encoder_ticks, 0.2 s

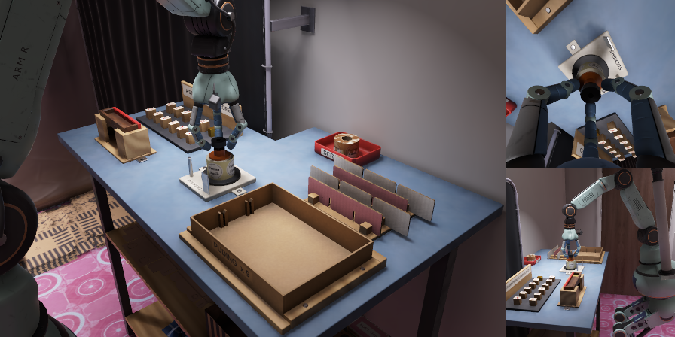R joints -22 14 101 -5 55 -93, 423 173 97, 0 0 -100, -45 89 1, 38, tips 0 -27 147, 24 13 147, -23 13 147. Torso joints 167. Base. Camera -21 -557 481, 52 71 -47, 80 -60 -3
1796,2208,3197,1994,2673,994,38,0,-27,147,24,13,147,-23,13,147,167,0,0,2048

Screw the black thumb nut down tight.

1796,2209,3196,1993,2674,689,38,0,-27,147,24,13,147,-23,13,147,167,0,0,2048
